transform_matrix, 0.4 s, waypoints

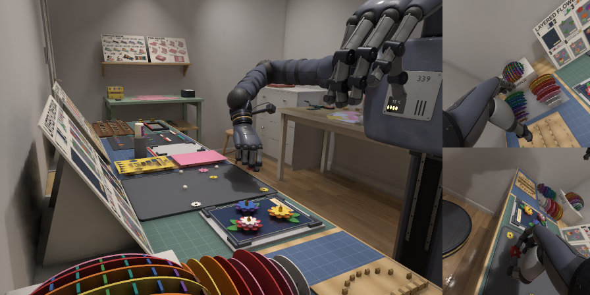R 409 -254 45, 0 0 -100, 26 97 0, 12, tips 17 27 107, 18 65 108, 6 43 70, -10 40 61, -22 39 55. L 562 206 315, 0 0 -100, -100 0 0, 96, tips 15 12 123, 21 -106 124, 4 -106 125, -13 -107 122, -28 -104 102. Base. Camera 896 445 345, -46 -85 -26, -88 48 2
right matrix: -0.965 0.262 0.000 0.409 0.262 0.965 0.000 -0.254 0.000 0.000 -1.000 0.045; gripper: 0.012; thumb: 0.017 0.027 0.107; index: 0.018 0.065 0.108; middle: 0.006 0.043 0.070; ring: -0.010 0.040 0.061; little: -0.022 0.039 0.055
left matrix: 0.000 -1.000 0.000 0.562 -1.000 0.000 0.001 0.206 -0.001 0.000 -1.000 0.315; gripper: 0.096; thumb: 0.015 0.012 0.123; index: 0.021 -0.106 0.124; middle: 0.004 -0.106 0.125; ring: -0.013 -0.107 0.122; little: -0.028 -0.104 0.102
base: 0.000 0.000 0.000

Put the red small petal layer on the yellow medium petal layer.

right matrix: -0.946 0.325 -0.001 0.434 0.325 0.946 -0.002 -0.165 0.000 -0.002 -1.000 0.055; gripper: 0.009; thumb: 0.017 0.028 0.106; index: 0.018 0.062 0.107; middle: 0.006 0.043 0.069; little: -0.021 0.040 0.055
left matrix: 0.000 -1.000 -0.001 0.563 -1.000 0.000 0.000 0.206 0.000 0.001 -1.000 0.315
